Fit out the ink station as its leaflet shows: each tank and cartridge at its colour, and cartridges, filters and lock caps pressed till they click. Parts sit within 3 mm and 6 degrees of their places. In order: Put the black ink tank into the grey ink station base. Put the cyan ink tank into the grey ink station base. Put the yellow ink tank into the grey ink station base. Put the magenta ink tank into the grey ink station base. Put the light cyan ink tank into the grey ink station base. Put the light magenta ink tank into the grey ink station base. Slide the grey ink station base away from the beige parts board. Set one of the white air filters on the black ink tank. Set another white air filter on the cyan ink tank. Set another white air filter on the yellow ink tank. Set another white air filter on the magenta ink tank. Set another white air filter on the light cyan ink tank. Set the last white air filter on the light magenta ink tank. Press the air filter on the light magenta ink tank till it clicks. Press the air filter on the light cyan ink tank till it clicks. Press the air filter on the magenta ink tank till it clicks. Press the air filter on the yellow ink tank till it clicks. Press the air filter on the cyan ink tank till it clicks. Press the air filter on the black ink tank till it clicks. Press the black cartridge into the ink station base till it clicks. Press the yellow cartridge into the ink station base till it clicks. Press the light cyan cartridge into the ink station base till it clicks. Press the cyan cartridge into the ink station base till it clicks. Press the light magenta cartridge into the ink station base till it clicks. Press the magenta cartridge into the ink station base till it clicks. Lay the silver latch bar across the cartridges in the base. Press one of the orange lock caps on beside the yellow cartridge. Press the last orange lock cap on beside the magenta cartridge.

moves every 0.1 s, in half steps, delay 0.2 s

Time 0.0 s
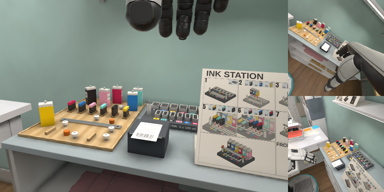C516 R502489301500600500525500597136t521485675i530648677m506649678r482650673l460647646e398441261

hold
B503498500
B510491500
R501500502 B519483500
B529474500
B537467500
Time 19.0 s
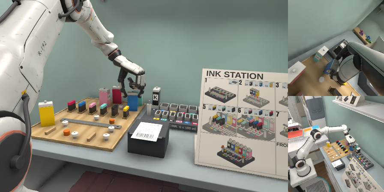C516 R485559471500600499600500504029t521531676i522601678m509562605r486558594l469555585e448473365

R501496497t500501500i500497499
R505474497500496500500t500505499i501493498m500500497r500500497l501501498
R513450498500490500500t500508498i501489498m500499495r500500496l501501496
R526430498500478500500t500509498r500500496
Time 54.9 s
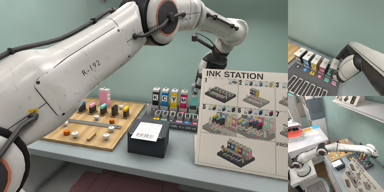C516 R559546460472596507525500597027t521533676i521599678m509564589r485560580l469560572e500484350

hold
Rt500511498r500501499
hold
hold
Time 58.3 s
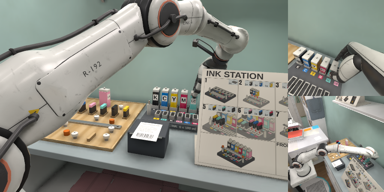C516 R558548461469595510526498597032t520530677i521603678m509564589r486561579l469560572e500484349

R413482519498470487500m500500508r500499507l500499505
R404488519498466487500m500500506r500500505
R405492517499466489500r500500503l500500502
R405494517499466489500r500500503l501500502
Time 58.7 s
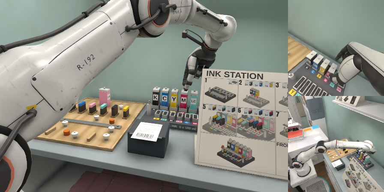C516 R542541464476597503505498600044t521522677i521611678m509562602r486558589l469556580e492479352

R406494519501466488500m500500501l501500502
R406494519501466488500r500499502l501500502
R405496517502466490500
R405500517504466489500l500499502
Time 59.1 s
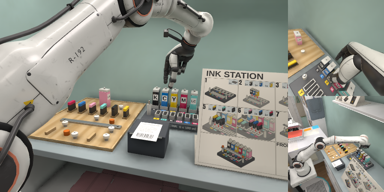C516 R523540469486599498480499598044t521522677i521611678m509562605r486558592l469556582e484474354

R407502516504466489500
R407504516504466491500
R409504515506466490500
R405504517506466490500l501500500
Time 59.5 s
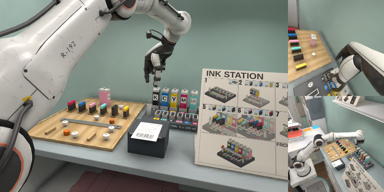C516 R503541473495600498455500589044t521522677i521611678m509562605r486557593l469555584e476472356

R407504516507468492500
R409504515507468492500
R408502513507466492500
R408504513508466494500
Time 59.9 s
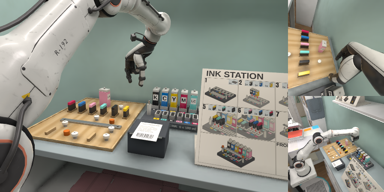C516 R483542477503600503434500575044t521522677i521611678m509562605r486557593l470555584e468470358

R411504514511466495500
R415506514511468495500
R417506513509470495500
R429508511508474498500
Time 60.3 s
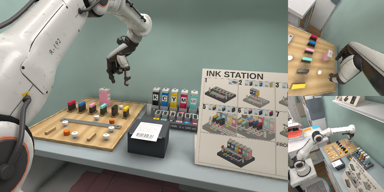C516 R463543481508599511417501555044t521522677i521611678m509562605r486557593l470555584e461471361

R445508508508480498500
R466510504504488500500
R482510500503494501500
R495508498
